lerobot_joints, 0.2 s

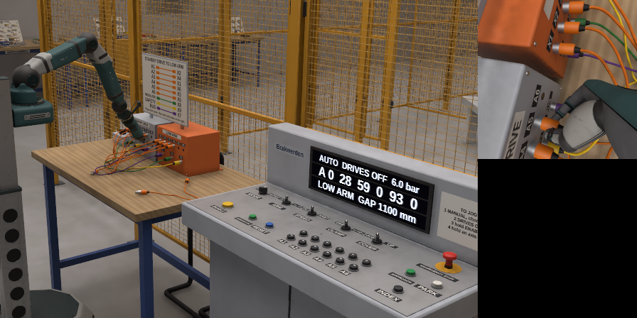R joints -10 62 96 -10 128, 681 131 982, 64 60 -48, 1 -64 -77, 4, tips 14 34 124, 15 62 125, 6 45 63. Torso joints 867. Base. Camera -905 -2777 1824, 58 76 -28, 80 -60 2
{"j1.pos": -10.3, "j2.pos": 61.8, "j3.pos": 96.1, "j4.pos": -9.7, "j5.pos": 128.0, "grip.pos": 4, "thumb_x.pos": 14.1, "thumb_y.pos": 34.3, "thumb_z.pos": 123.5, "index_x.pos": 15.3, "index_y.pos": 61.7, "index_z.pos": 125.4, "middle_x.pos": 6.3, "middle_y.pos": 45.2, "middle_z.pos": 62.9, "t1.pos": 867.2, "forward.pos": 0.0, "left.pos": 0.0, "turn_left.pos": 0.0}

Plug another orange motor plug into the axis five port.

{"j1.pos": -10.3, "j2.pos": 62.1, "j3.pos": 95.2, "j4.pos": -10.1, "j5.pos": 127.7, "grip.pos": 0, "thumb_x.pos": 19.3, "thumb_y.pos": 67.8, "thumb_z.pos": 106.7, "index_x.pos": 22.4, "index_y.pos": 25.3, "index_z.pos": 106.2, "middle_x.pos": 6.3, "middle_y.pos": 45.2, "middle_z.pos": 63.1, "t1.pos": 867.3, "forward.pos": 0.2, "left.pos": 0.0, "turn_left.pos": 0.0}
